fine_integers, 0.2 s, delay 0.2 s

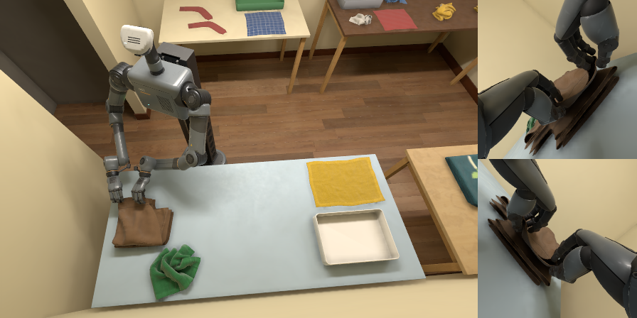R 594 -98 64, 57 28 -78, 52 61 60, 10, tips 17 33 124, 25 60 125, 6 59 125, -14 60 121. L 558 12 58, 57 29 -77, -79 -5 -60, 10, tips 17 -34 123, 25 -61 124, 6 -60 123, -14 -60 121. Base. Camera 720 690 1329, -43 -18 -88, -37 93 0
59413,-9768,6350,10049,24053,7021,982,1705,3331,12372,2464,5979,12495,560,5947,12471,-1375,6007,12078,55779,1171,5822,-18847,16174,-3425,1036,1740,-3381,12311,2480,-6099,12366,560,-6034,12332,-1373,-5995,12122,0,0,0

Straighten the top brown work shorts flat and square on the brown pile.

59412,-9771,6394,10048,24054,7022,1737,1706,2930,12361,2466,6397,12500,560,6356,12458,-1377,6430,12080,55707,1169,5874,-18849,16172,-3425,1746,1654,-2953,12402,2481,-6423,12483,560,-6393,12484,-1375,-6423,12124,6,-1,-4
